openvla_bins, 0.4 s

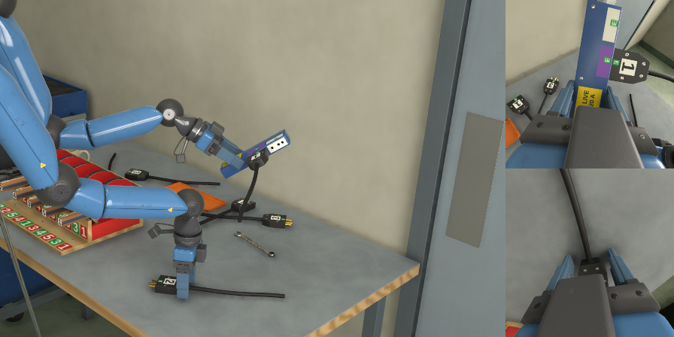R -166 291 1803, -6 93 37, -13 36 -92, 66. L -37 -26 1953, 82 55 16, -5 35 -94, 56. Base. Camera 959, 6 -93 -37

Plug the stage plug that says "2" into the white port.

128 129 128 128 128 128 78 128 128 128 128 128 128 126 128 128 128
